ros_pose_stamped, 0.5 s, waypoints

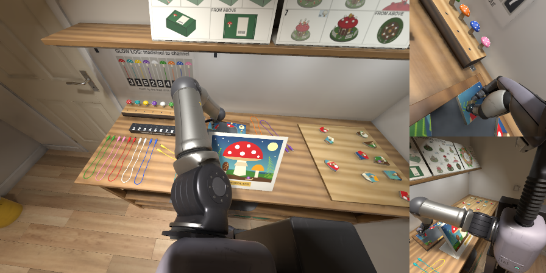R 58 -671 36, -1 3 -100, 16 -99 -3, 2, tips 12 28 105, 13 48 106, 6 37 57, -8 35 50. Base. Head -85 52. Camera 56 -78 682, 5 -61 -79, -100 -9 0
pose: {position: {x: 0.0583, y: -0.6714, z: 0.0357}, orientation: {x: -0.997, y: -0.078, z: 0.004, w: 0.016}}
gripper: {position: 0.0020}
thumb: {thumb_x: 0.0124, thumb_y: 0.0277, thumb_z: 0.1053}
index: {index_x: 0.0132, index_y: 0.0481, index_z: 0.1061}
middle: {middle_x: 0.0057, middle_y: 0.0365, middle_z: 0.0569}
ring: {ring_x: -0.0082, ring_y: 0.0346, ring_z: 0.0502}
base: {forward: 0.0000, left: 0.0000, turn_left: 0.000}
head: {pan: -1.484, tilt: 0.909}

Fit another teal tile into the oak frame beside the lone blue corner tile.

pose: {position: {x: 0.0589, y: -0.6724, z: 0.0335}, orientation: {x: -0.997, y: -0.078, z: 0.003, w: 0.015}}
gripper: {position: 0.0109}
thumb: {thumb_x: 0.0122, thumb_y: 0.0218, thumb_z: 0.1049}
index: {index_x: 0.0122, index_y: 0.0556, index_z: 0.1055}
middle: {middle_x: 0.0057, middle_y: 0.0365, middle_z: 0.0570}
ring: {ring_x: -0.0082, ring_y: 0.0337, ring_z: 0.0508}
base: {forward: 0.0007, left: 0.0000, turn_left: 0.000}
